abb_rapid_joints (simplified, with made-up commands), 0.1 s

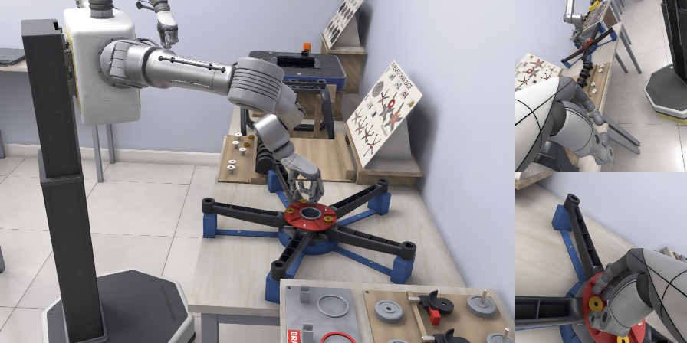R joints 71 79 -95 117 -139 68 -70, 523 -398 881, -1 -1 -100, 79 -62 0, 26, tips 15 30 134, 26 72 135, 7 72 135, -11 44 71. L joints 81 119 -91 103 145 -77 -90, 365 579 1092, 0 0 -100, -17 99 0, 4, tips 17 -36 122, 19 -66 124, 7 -47 80, -11 -43 71. Torso joints 760. Base. Camera -117 -1516 1620, 36 81 -46, 92 -38 4
T_ROB_R: MoveAbsJ [70.8,79.2,-95.3,116.7,-138.6,68.3,-70.3], v10, fine, tool0;
T_ROB_R: g_MoveTo 26.1;
T_ROB_R: Set_thumb [15.1,29.6,133.9];
T_ROB_R: Set_index [26.2,71.9,134.9];
T_ROB_R: Set_middle [6.5,71.8,135.4];
T_ROB_R: Set_ring [-10.6,43.9,70.8];
T_ROB_L: MoveAbsJ [80.6,119.3,-90.8,103.2,144.9,-77.2,-90.0], v10, fine, tool0;
T_ROB_L: g_MoveTo 3.9;
T_ROB_L: Set_thumb [17.3,-36.1,122.3];
T_ROB_L: Set_index [18.6,-65.7,123.7];
T_ROB_L: Set_middle [7.2,-46.9,80.0];
T_ROB_L: Set_ring [-10.8,-43.1,71.3];
Set_torso [760.1];
Set_base [0.0,0.0,0.0];

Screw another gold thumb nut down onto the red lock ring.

T_ROB_R: MoveAbsJ [71.3,86.3,-99.1,116.5,-142.4,43.6,-94.0], v300, fine, tool0;
T_ROB_R: g_MoveTo 26.2;
T_ROB_R: Set_thumb [15.5,30.3,134.0];
T_ROB_R: Set_index [26.2,72.2,134.9];
T_ROB_R: Set_middle [6.5,71.6,135.0];
T_ROB_R: Set_ring [-10.6,44.0,70.4];
T_ROB_L: MoveAbsJ [80.6,119.2,-90.8,103.2,144.8,-77.1,-89.9], v10, fine, tool0;
T_ROB_L: g_MoveTo 3.6;
T_ROB_L: Set_thumb [17.1,-36.0,122.3];
T_ROB_L: Set_index [18.3,-65.3,123.6];
T_ROB_L: Set_middle [7.1,-47.0,80.3];
T_ROB_L: Set_ring [-10.8,-43.3,71.0];
